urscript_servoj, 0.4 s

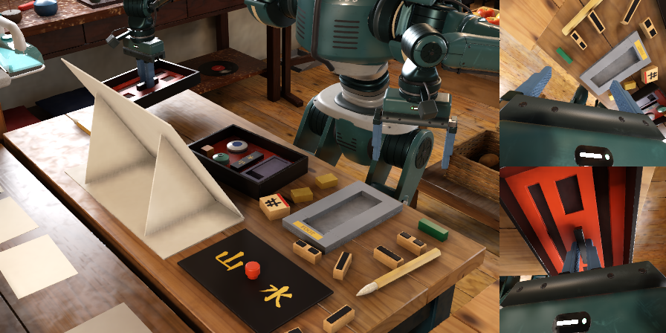R joints 114 97 -116 120 -94 90 19, 320 -436 81, 0 0 -100, 9 -100 0, 14. L joints 107 86 -94 124 -82 101 -113, 333 370 170, 0 0 -100, 47 -88 0, 110. Torso joints 393. Base. Camera 1236 871 745, -60 -61 -51, -70 71 -2
servoj([1.9861, 1.6856, -2.0210, 2.0925, -1.6326, 1.5624, 0.3298]) # right
rq_move(224) # right
servoj([1.8709, 1.5030, -1.6322, 2.1621, -1.4257, 1.7550, -1.9801]) # left
rq_move(0) # left
set_torso([0.393])
set_base([0.000, 0.000, 0.0000])

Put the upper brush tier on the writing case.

servoj([1.9576, 1.4309, -1.9920, 2.2516, -1.5587, 1.5112, 0.3506]) # right
rq_move(255) # right
servoj([1.8690, 1.5044, -1.6339, 2.1629, -1.4280, 1.7519, -1.9813]) # left
set_torso([0.394])
set_base([0.000, 0.000, -0.0001])
